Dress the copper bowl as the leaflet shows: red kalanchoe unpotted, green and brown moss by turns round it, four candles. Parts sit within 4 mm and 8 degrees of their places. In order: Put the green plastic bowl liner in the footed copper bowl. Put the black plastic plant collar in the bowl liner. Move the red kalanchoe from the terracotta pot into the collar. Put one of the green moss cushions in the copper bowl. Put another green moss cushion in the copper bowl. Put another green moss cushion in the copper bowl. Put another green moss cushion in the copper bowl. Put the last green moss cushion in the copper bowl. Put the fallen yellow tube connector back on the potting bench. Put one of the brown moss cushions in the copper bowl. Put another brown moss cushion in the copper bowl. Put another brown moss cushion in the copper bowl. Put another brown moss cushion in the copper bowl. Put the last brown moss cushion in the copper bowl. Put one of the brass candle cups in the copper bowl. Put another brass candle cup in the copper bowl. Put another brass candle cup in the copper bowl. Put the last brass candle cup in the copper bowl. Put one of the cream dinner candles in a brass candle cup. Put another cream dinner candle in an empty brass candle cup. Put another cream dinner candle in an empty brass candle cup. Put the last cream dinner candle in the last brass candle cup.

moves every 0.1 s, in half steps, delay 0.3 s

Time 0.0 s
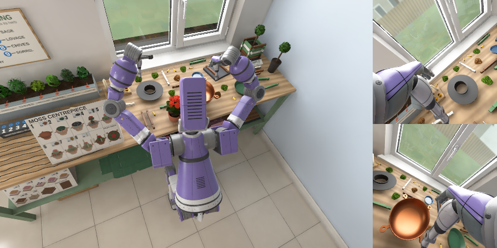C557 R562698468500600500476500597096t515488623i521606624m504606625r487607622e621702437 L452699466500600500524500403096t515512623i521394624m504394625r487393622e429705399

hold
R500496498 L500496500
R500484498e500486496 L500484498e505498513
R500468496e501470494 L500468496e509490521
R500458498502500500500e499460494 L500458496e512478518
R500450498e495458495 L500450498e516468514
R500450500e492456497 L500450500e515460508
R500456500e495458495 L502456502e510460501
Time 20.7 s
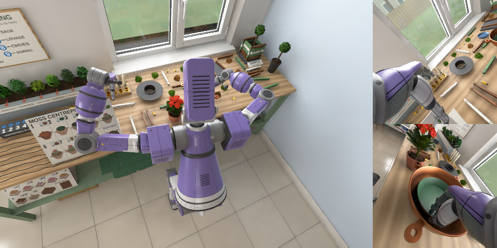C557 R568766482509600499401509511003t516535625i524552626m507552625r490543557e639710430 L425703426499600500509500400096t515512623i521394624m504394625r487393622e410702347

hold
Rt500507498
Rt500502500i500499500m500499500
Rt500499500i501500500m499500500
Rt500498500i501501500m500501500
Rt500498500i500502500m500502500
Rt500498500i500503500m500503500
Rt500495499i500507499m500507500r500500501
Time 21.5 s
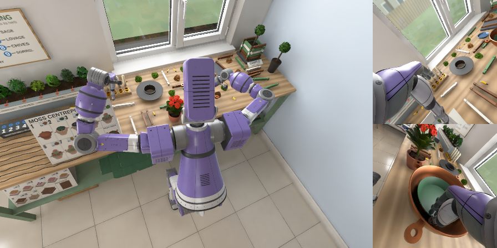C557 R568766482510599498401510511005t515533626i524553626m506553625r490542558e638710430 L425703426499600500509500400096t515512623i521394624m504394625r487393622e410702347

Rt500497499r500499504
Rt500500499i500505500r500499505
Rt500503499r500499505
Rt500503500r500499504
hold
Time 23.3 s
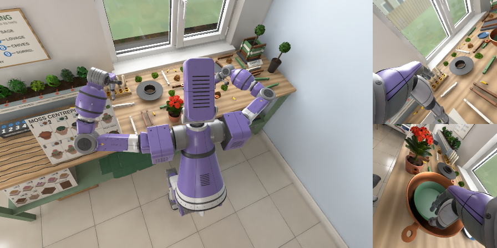C557 R568756482510599499401510511014t515532625i524561626m506561625r490540566e638707430 L425703426499600500509500400096t515512623i521394624m504394625r487393622e410702347

hold
hold
R477518507500500496500
R454534515501500494500e466498534
R458546513501500494500
R477552507
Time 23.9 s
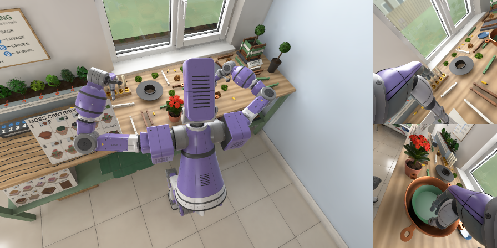C557 R568751482510599498401510511014t515532625i524561626m506561625r490540566e638706430 L425703426499600500509500400096t515512623i521394624m504394625r487393622e410702347

R496554502
R504550500
R508532501
R512516501
R514506502
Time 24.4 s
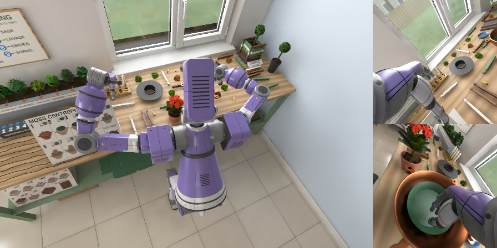C557 R561763484514599499402514511014t515532625i524561626m506561625r490540566e632708436 L425703426499600500509500400096t515512623i521394624m504394625r487393622e410702347

R514502502
R508500501
R502496500
R488482499
R478462497
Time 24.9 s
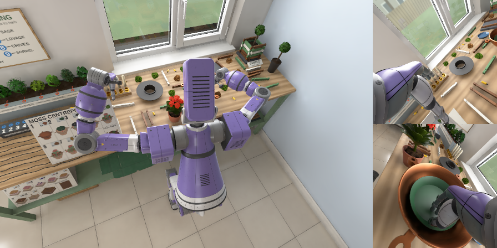C557 R564768485514599499402514511014t515532625i524561626m506561625r490540566e634710435 L425703426499600500509500400096t515512623i521394624m504394625r487393622e410702347

R484444498e493474505
R494434499
R500442500
R500458500
R500476502
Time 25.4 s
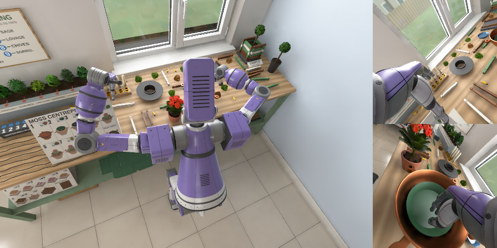C557 R561761485514599499402514511014t515532625i524561626m506561625r490540566e633707436 L424703426500600500509500400096t515512623i521394624m504394625r487393622e410702347

R500494500
hold
hold
hold
Lt500503499i500496498m500498499
Lt500511495i500488494m500492495r500495498
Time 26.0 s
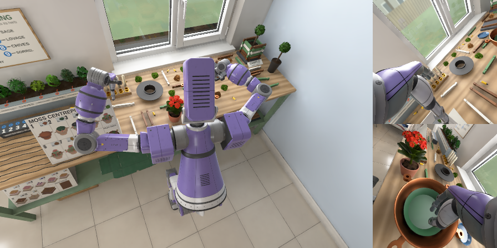C557 R561751484514599499402514511014t515532625i524561626m506561625r490540566e632704436 L425703426499600500509500400096t515512623i521394624m504394625r487393622e410702347

Lt500518489i500482489m500488492r500489494
Lt504521485i500478484m500481486r500480487
Lt500514488m500486490r500485488
Lt500507493m500490492r500491492
Lt497502497m500494496r500493494
Lt499501499i500499498r500495496
R502498498 L502504504500498500500t499498502i500504503m500503503r500503503
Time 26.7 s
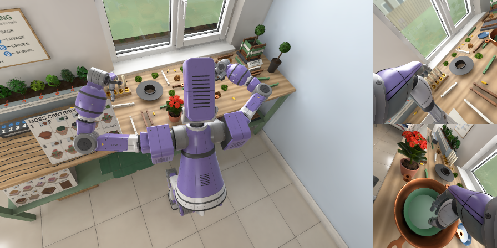C557 R561751484514599499402514511014t515532625i524561626m506561625r490540566e632704436 L425703426499600500509500400096t517534609i521374611m504375612r487376611e410702347

R515484496500510500500 L513518524500490500500t500492507i500510508m500510508r500511509
R529468491502520502500 L524536547500484500500t500488509i500511509m500513510r500513510
R542456487502528504500 L534548565500478500500t500489508i500511509m500512509r500513509
R546450485502532504500 L539554573500474500500t500492506i500511508m500510507r500506504
R548448484503534504500 L541558576500474500500t500495503i500505503m500505503r500505503
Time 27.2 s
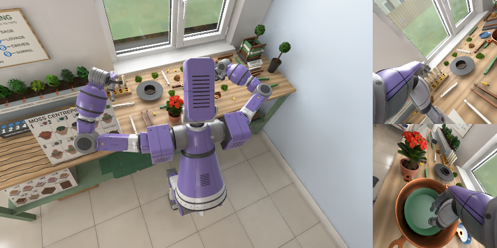C557 R562750484514599499402514514014t515532625i524561626m506561625r490540566e634704435 L426704428500600500512500401096t515534609i521375611m504374612r487375610e410702348

R546450483503534504500 L541556576502474500500t500496502i500505503m500504502
R548446484502534502500 L541556578502472500500t500496502i500502501
R550446484502534502500 L541558578500472500500t500498501i500504502m500503501r500501501
R548448486502534504500 L541560578500474500500t500492502i500510503m500505501e526510586
R548448484502534504500 L543558578502474500500t500502499i500500499m500499500
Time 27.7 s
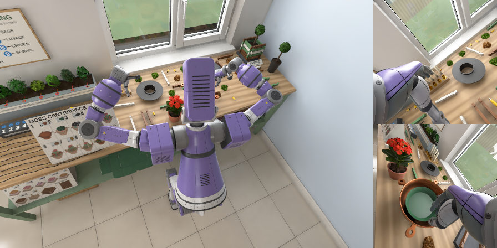C557 R574736480509600498410509543014t515532625i524561626m506561625r490540566e644702423 L436719448500600500534500406096t515520619i521388621m504388622r487387618e411704366

R548446484502534502500 L541556578502472500500t500500501i500497499m500498500
R548450484504534502500 L539556575500474500500t500502500
R548450484503534504500 L541558576500474502500
R548448484502532504500 L541558576502474502500
R548448484502532502500 L541558578502472500500
